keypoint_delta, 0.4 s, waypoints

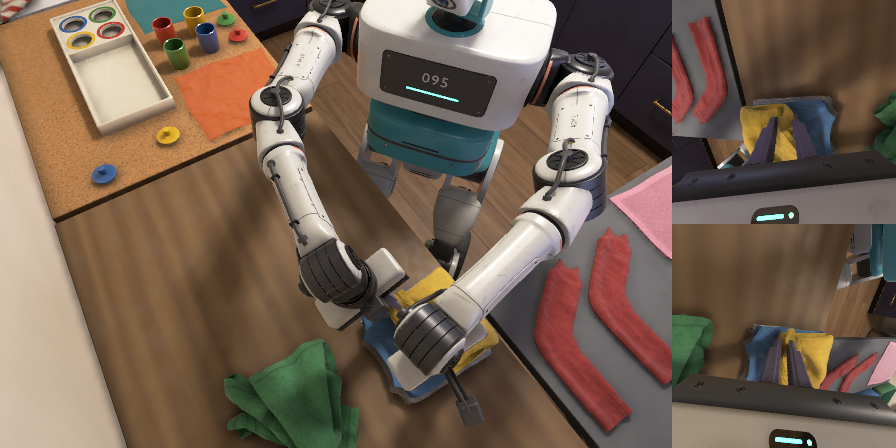R 86 732 275, 37 91 17, 77 -40 49, 11. L 169 731 190, 27 95 17, -80 32 -50, 26. Base. Camera 808, -1 86 52, 100 1 0

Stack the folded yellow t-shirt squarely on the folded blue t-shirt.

R500493497414511452446529472 L485497491439500461451524468 B500500500
